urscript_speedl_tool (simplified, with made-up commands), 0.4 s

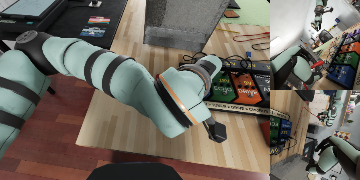R 410 172 316, -24 64 73, -95 0 -32, 14, tips 14 21 91, 14 58 92, 5 37 62. L 175 247 196, 34 86 39, -57 52 -64, 3, tips 15 -28 90, 15 -48 92, 5 -38 53. Base. Head -1 44. Camera 472, 0 84 54, 100 0 0

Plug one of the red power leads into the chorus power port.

right: speedl(in_tool([0.000, 0.000, 0.000, 0.00, 0.00, 0.00]), a=5)
right: rq_move(210)
right: set_thumb([0.000, 0.000, 0.000])
right: set_index([0.000, 0.000, 0.000])
right: set_middle([0.000, 0.000, 0.000])
left: speedl(in_tool([0.046, -0.056, 0.019, 0.11, -0.34, 0.87]), a=5)
left: rq_move(254)
left: set_thumb([0.001, -0.007, -0.004])
left: set_index([0.000, 0.005, -0.003])
left: set_middle([0.000, 0.000, 0.000])
set_base([0.000, 0.000, 0.000])
set_head([0.00, 0.00])
